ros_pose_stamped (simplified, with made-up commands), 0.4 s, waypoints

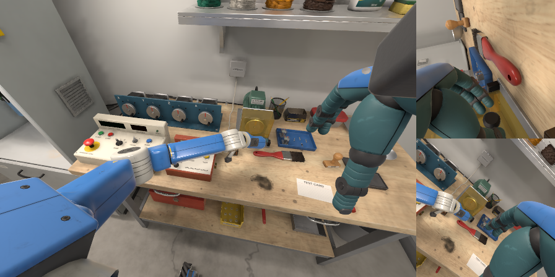R 292 -93 1336, 0 0 -100, 100 0 0, 96, tips 15 -12 123, 21 106 124, 4 106 125. L 706 -59 953, 82 4 -57, -5 100 0, 32, tips 16 -24 124, 21 -71 125, 4 -72 126. Base. Camera 133 18 1493, 69 17 -70, 24 -97 0
right_pose: {position: {x: 0.2923, y: -0.0934, z: 1.3362}, orientation: {x: -0.707, y: -0.707, z: 0.000, w: 0.002}}
right_gripper: {position: 0.0960}
right_thumb: {thumb_x: 0.0150, thumb_y: -0.0120, thumb_z: 0.1231}
right_index: {index_x: 0.0212, index_y: 0.1056, index_z: 0.1242}
right_middle: {middle_x: 0.0040, middle_y: 0.1063, middle_z: 0.1253}
left_pose: {position: {x: 0.7056, y: -0.0589, z: 0.9525}, orientation: {x: -0.025, y: 0.887, z: 0.010, w: 0.461}}
left_gripper: {position: 0.0323}
left_thumb: {thumb_x: 0.0155, thumb_y: -0.0242, thumb_z: 0.1239}
left_index: {index_x: 0.0211, index_y: -0.0712, index_z: 0.1250}
left_middle: {middle_x: 0.0041, middle_y: -0.0717, middle_z: 0.1255}
base: {forward: 0.0000, left: 0.0000, turn_left: 0.000}

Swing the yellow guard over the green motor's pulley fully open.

right_pose: {position: {x: 0.2921, y: -0.0928, z: 1.3362}, orientation: {x: -0.707, y: -0.707, z: 0.000, w: 0.001}}
left_pose: {position: {x: 0.7165, y: -0.0587, z: 0.9528}, orientation: {x: -0.023, y: 0.887, z: 0.014, w: 0.461}}
left_gripper: {position: 0.0354}
left_thumb: {thumb_x: 0.0156, thumb_y: -0.0220, thumb_z: 0.1242}
left_index: {index_x: 0.0211, index_y: -0.0722, index_z: 0.1250}
left_middle: {middle_x: 0.0041, middle_y: -0.0722, middle_z: 0.1250}
base: {forward: 0.0001, left: -0.0001, turn_left: 0.000}
